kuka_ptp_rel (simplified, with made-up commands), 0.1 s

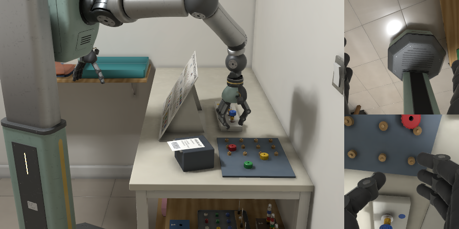R joints 49 104 -83 102 -56 2 -36, 268 -623 94, 0 0 -100, -59 81 0, 40, tips 0 -30 145, 23 27 146, 0 28 147, -23 27 146. L joints 95 36 -116 112 -67 -5 -105, 453 171 112, 0 0 -100, 0 -100 0, 126, tips 0 76 145, 23 -74 147, 0 -74 147, -23 -74 147. Torso joints 808. Base. Camera -1171 -1075 721, 83 41 -37, 44 -90 -1

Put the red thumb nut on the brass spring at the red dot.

R: PTP_REL {A1 -1.59, A2 1.01, A3 -0.39, A4 0.19, A5 1.90, A6 0.58, A7 -9.45}
R: GRIP(39.4)
